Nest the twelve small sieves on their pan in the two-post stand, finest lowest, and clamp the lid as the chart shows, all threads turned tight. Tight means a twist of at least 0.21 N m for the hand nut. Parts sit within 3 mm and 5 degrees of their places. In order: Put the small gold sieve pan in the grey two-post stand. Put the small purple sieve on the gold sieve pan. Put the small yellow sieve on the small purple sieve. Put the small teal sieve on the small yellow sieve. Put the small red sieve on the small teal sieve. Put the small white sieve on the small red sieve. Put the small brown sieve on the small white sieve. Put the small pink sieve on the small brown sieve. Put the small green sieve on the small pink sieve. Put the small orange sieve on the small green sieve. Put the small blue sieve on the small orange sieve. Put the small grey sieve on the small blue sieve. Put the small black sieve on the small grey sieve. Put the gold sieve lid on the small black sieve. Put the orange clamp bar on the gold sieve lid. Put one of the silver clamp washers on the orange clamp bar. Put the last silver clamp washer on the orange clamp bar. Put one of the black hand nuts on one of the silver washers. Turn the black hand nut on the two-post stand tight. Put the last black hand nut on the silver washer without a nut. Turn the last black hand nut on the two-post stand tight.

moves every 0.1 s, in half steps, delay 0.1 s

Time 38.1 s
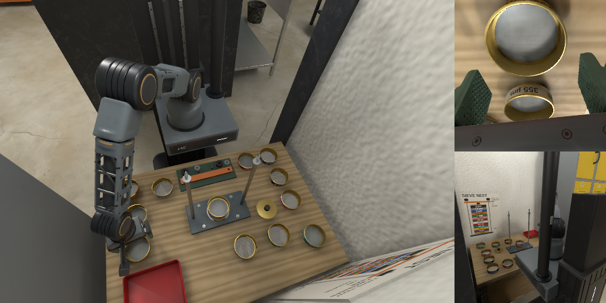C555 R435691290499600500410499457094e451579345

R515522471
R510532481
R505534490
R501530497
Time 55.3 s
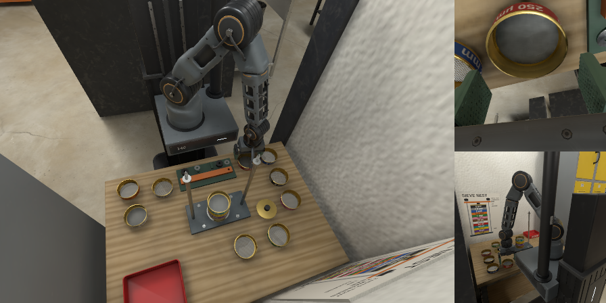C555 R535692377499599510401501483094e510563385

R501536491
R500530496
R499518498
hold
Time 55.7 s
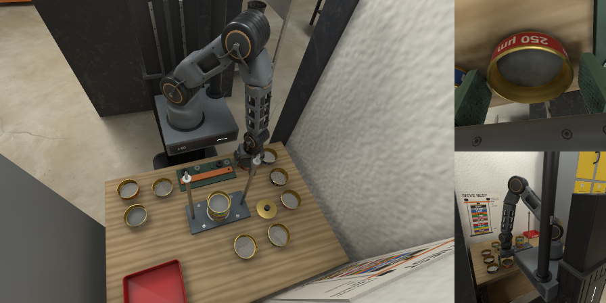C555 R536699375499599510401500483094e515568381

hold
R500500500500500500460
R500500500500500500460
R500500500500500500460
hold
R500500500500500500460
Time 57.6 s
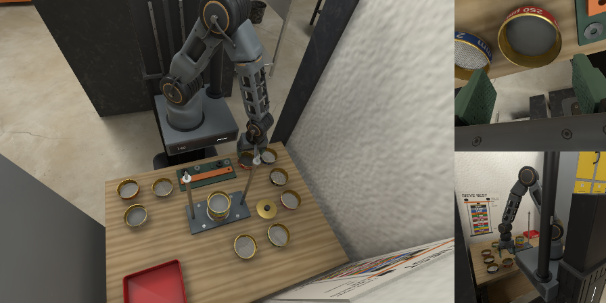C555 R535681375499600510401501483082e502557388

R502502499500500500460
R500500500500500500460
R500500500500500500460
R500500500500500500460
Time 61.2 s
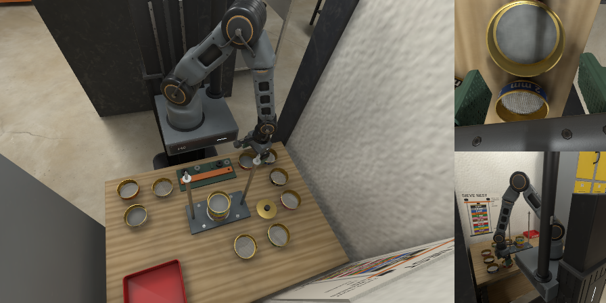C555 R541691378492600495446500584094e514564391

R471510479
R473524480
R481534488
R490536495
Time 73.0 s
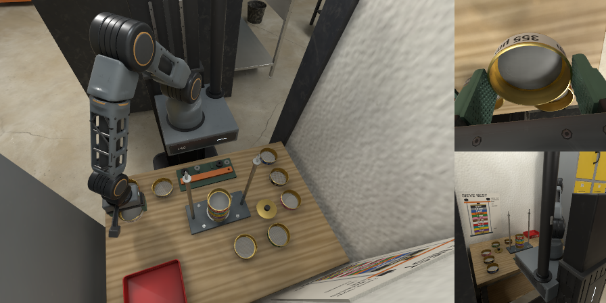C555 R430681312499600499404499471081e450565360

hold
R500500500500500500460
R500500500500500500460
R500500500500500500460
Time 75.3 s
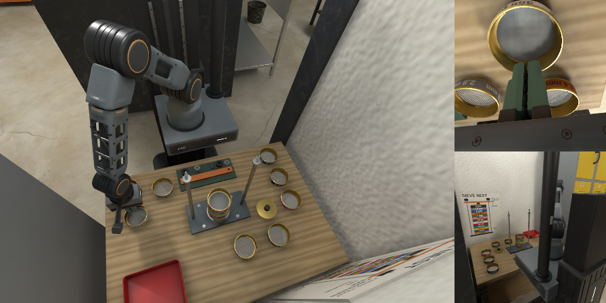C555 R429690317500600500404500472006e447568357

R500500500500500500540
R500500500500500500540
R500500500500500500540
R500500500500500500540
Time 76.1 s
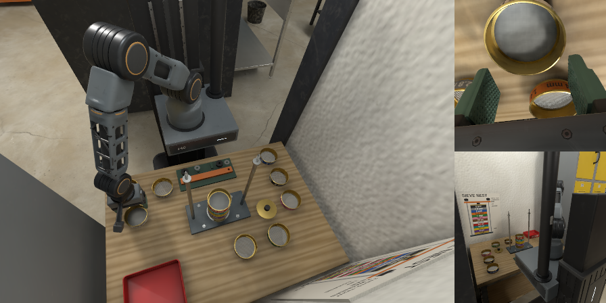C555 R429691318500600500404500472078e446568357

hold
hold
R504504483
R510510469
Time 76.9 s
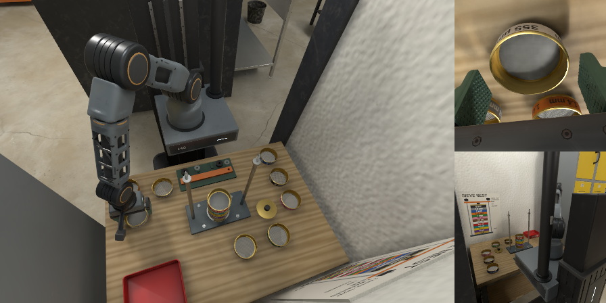C555 R430695313500600500404500472094e447573352

R500518500
hold
hold
R500500500500500500460
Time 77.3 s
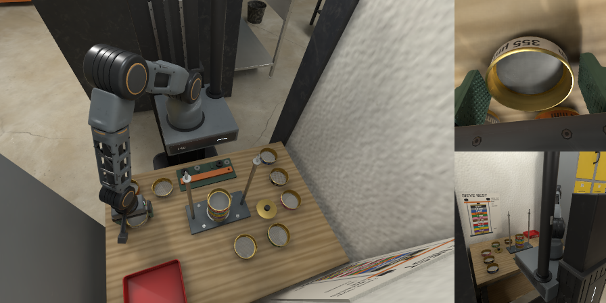C555 R430699312500600500404500472094e446576350

R500500500500500500460
R500500500500500500460
R500500500500500500460
R500500500500500500460
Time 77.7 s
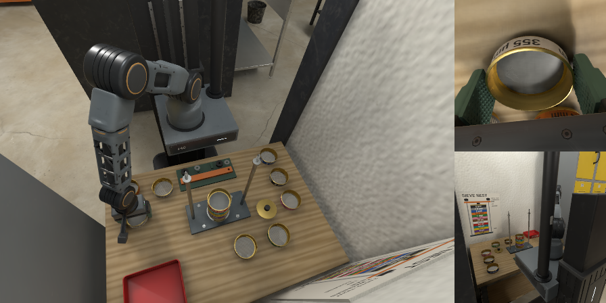C555 R430699312500600500404500472080e446575350

R500500500500500500490
R500498500500500500490
R500488500500500500490
R500474500
R500454500
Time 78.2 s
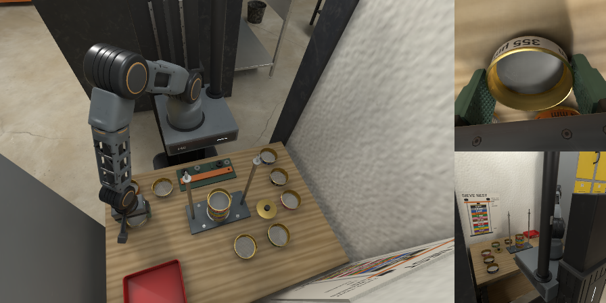C555 R430699312500600500404500472080e446575350

R499436498
R499428498
R500434500
R500458500
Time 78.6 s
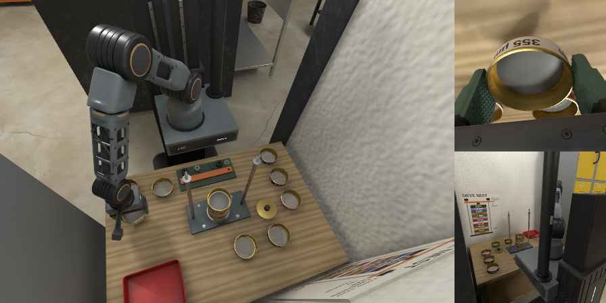C555 R430687312500600500404500472080e449567357

hold
hold
hold
R524490508
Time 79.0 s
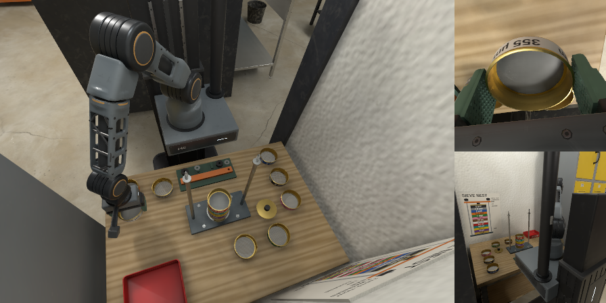C555 R430681312500600500404500472080e450565360

R549482518
R574474528497500499500
R587470534497500499500
R592466536497500499500
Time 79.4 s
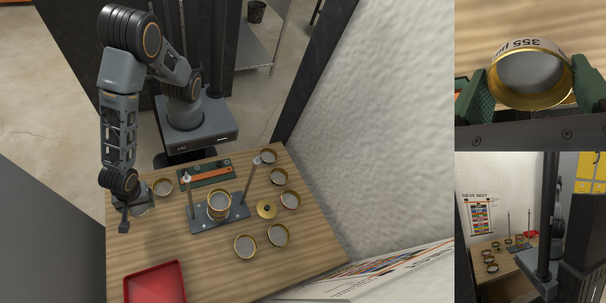C555 R439678315500600499404500472080e455561364

R597466537497500499500
R597466537497500497500
R596466535497498497500
R597468532
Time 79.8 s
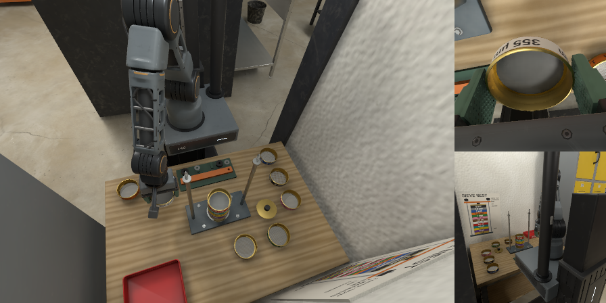C555 R459671323500600496404499472080e465554374

R600468527497500499500
R601470520
R602474509
R602480492504498499500
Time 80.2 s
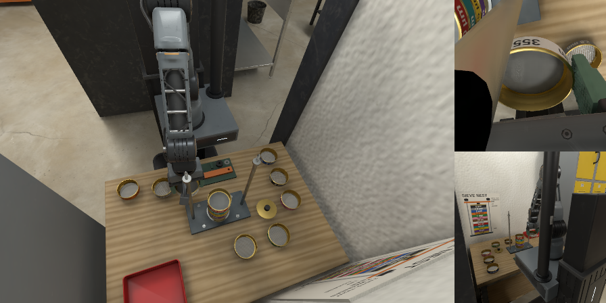C555 R480665328500600494404499472080e472550384

R597486473
R581494459506496500500
R560502454
R535516463504498500500
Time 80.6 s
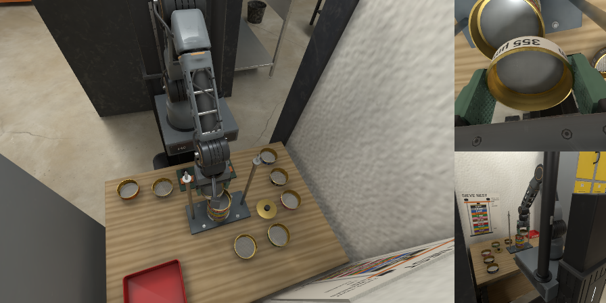C555 R499662324500600497405499470080e478552381

R518526479
R507524491
R503518497
R500512500
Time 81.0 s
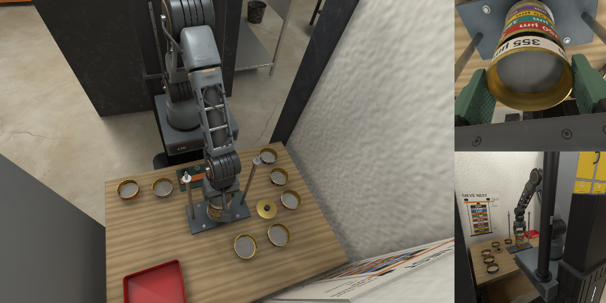C555 R504666318500600499405500469080e482555373

R500512500
R500510500
R500506500
hold
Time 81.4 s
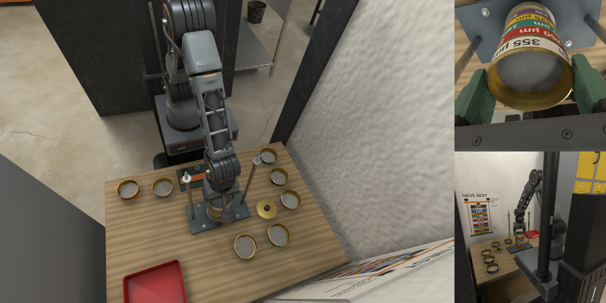C555 R504668318500600499405500469080e483556372

hold
R500502500500500500514
hold
hold
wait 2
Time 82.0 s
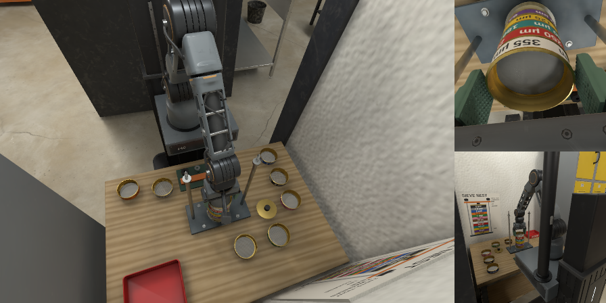C555 R504669318500600499405500469092e483557372

hold
R500486500
R500464500
R500454494
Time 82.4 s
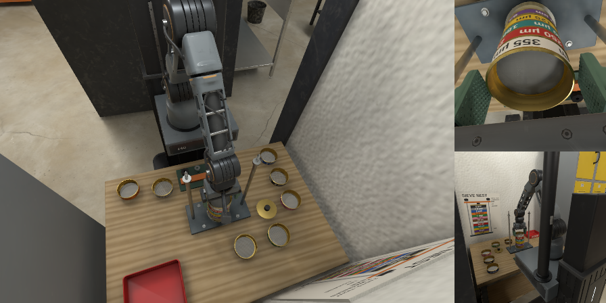C555 R504668318500600499405500469094e482556372

R501462487503502501500
R507484467505508502500
R513510444510514503500
R522534428514518503500
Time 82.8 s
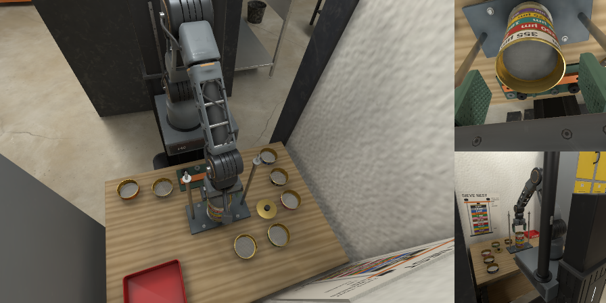C555 R505660315500600500404500472094e481555374

R528554419516522503500
R537566427514526503500
R547576438513528501500
R560580454511528500500
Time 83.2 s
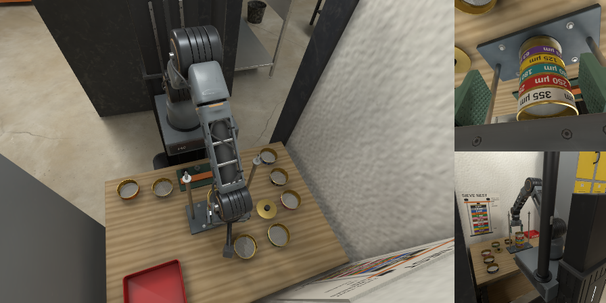C555 R510670299498599511401500487094e488568356

R570580470508530499500
R570572482506528500500
R559556491504522499500
R541536495502514499500
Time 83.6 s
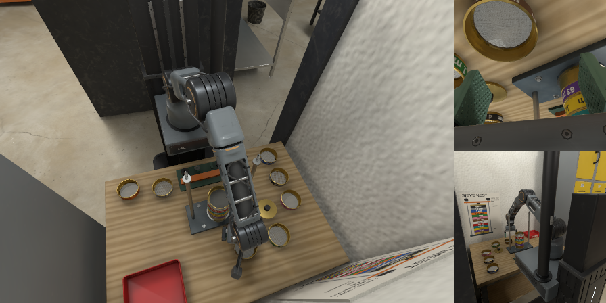C555 R524686292501598519400500508094e496586344

R519516499
hold
hold
hold
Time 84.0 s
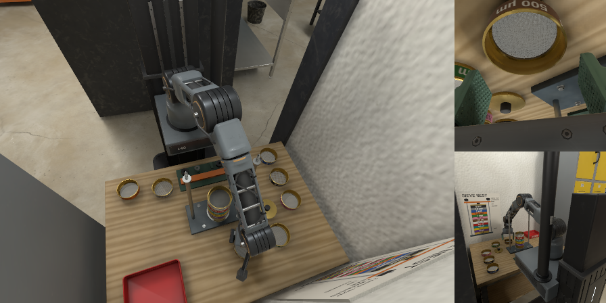C555 R529691291502598520401500514094e499591343

hold
R500504489499500498500
R499512481
R497526482
R498534490
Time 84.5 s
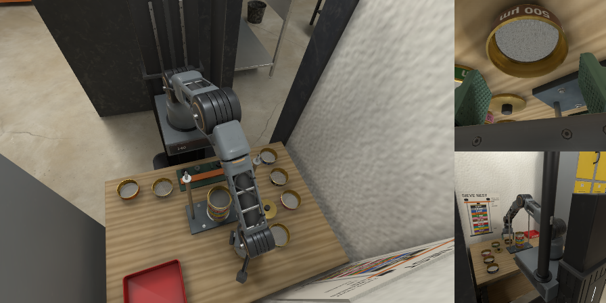C555 R529692289503598520401501514094e499593342

R500534494
R499528498
R500516500
hold
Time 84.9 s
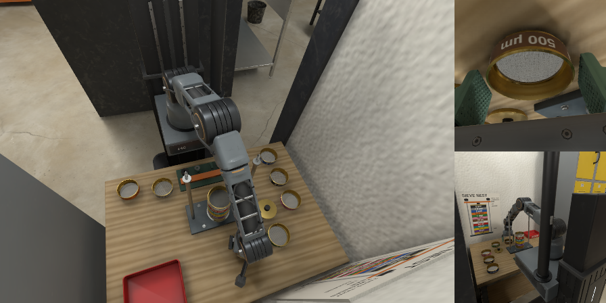C555 R529699288503598520401500514094e499599339

R500500500
R500500500498500501460
R500500500500500500460
R500500500500500500460
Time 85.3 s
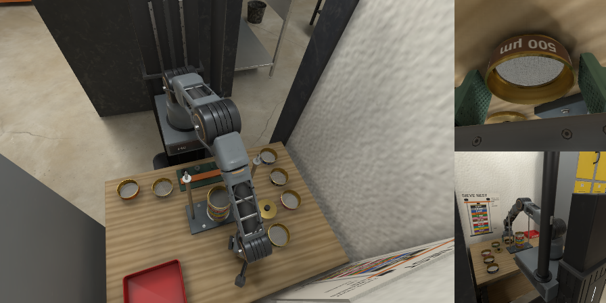C555 R529699288503598519401500514094e500599339

R500500500500500500460
R500500500500500500460
R500500500500500500490
R498498501500500500490
R500488500500500500490
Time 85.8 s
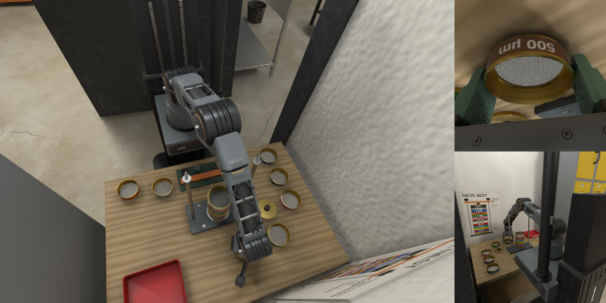C555 R529699288503598519401500514081e500599339

R500474500
R500454500
R499436498
R499426498
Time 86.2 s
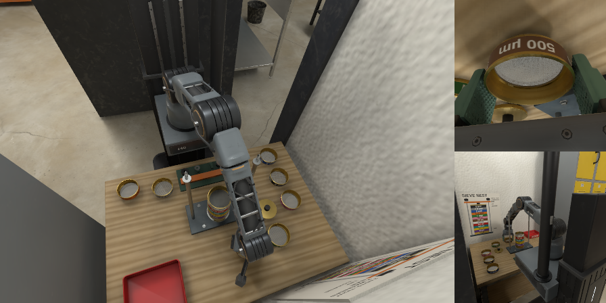C555 R529694288503598519401501514081e499595340

R500432500
R500458500
hold
R500500500
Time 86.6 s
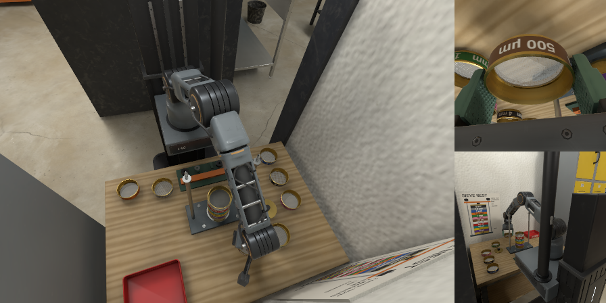C555 R529681288503598519401501514081e497588344

hold
R498496501
R484476508500494500500
R465454520502488499500
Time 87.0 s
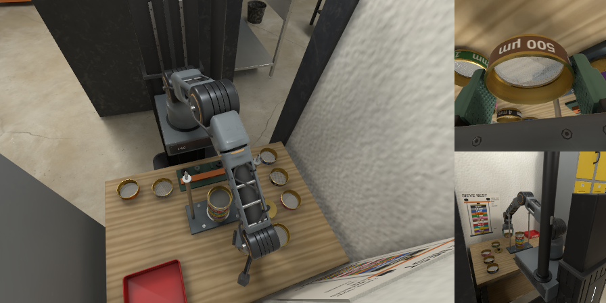C555 R529681288503598519401500514081e497588344

R447430528502484499500
R438418534503480501500
R438416540503478501500
R442424549501480502500
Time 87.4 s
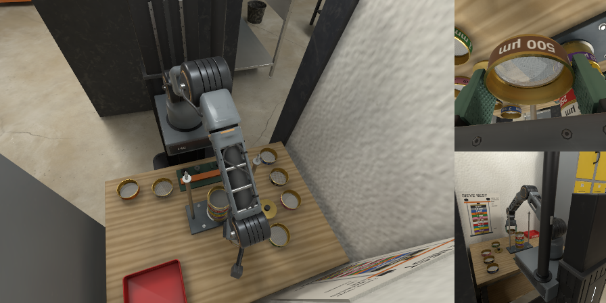C555 R519668293501598520400501503081e491576350

R452446565498482501500
R459466579496482501500
R466484585496484501500
R472496581496486500500
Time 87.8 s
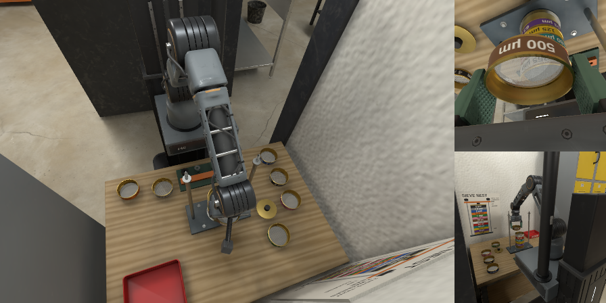C555 R508657307498598518401500489081e485562364

R481514558497490499500
R489526534498494501500
R496526512
R499518503
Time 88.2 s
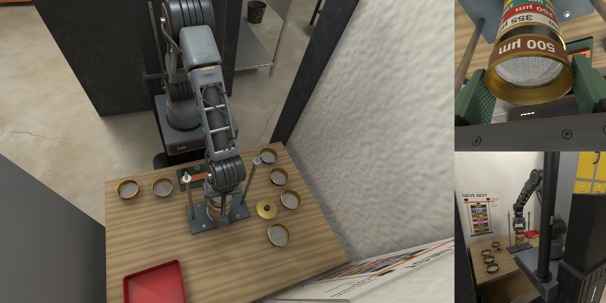C555 R504659319497599516402500481081e482556372

R500512500
R500512500
R500510500
R500506500
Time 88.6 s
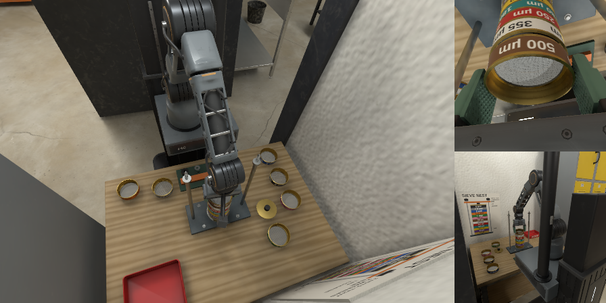C555 R504662319497599516402500481081e483557370

hold
R500502500
hold
hold
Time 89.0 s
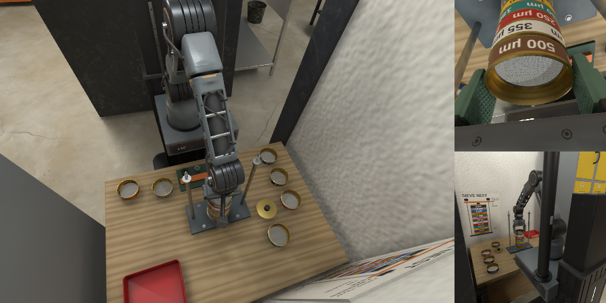C555 R504663319497599516402500481081e483557370

R500502500500500500514
hold
hold
hold
hold
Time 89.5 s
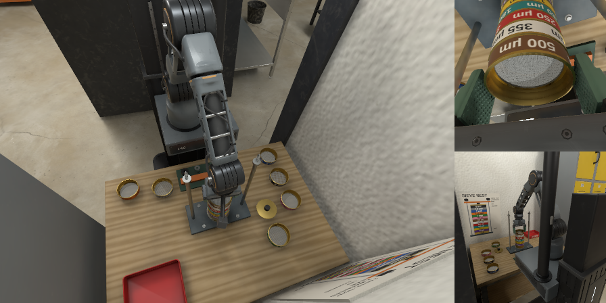C555 R504663320497599516402500481089e483557370

hold
R500486500
R500464500
R500454504
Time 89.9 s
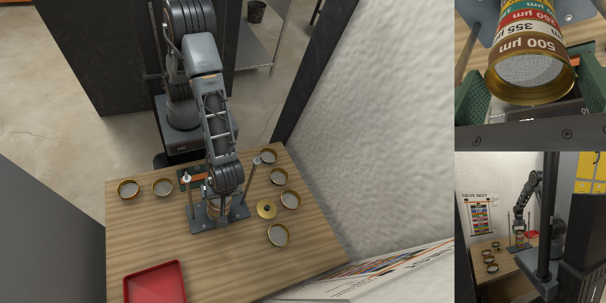C555 R504662320497599516402500481094e483557370

R500460511497498499500
R500474528497494499500
R501488555495488498500
R515500574490484497500
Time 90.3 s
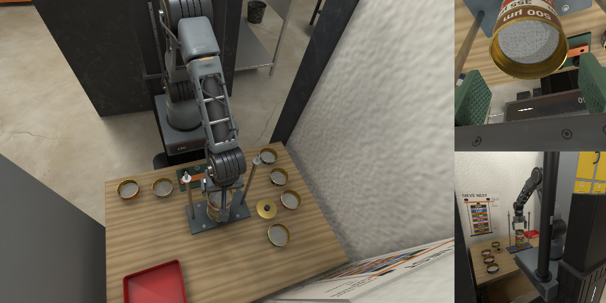C555 R504654322497599514402500479094e480554377

R533506582490480497500
R554516576490478497500
R572526561490476497500
R586536543492474495500
